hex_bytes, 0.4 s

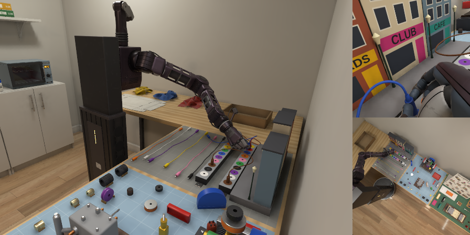R 331 434 831, 77 63 -7, -10 0 -100, 2, tips 16 29 91, 15 49 92, 6 38 53, -8 37 47, -18 35 42. Base. Camera 490, 1 35 94, 100 -3 0

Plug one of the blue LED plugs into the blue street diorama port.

8028067EE800800800FFF800800800800800800800800800800800800800800800800800800
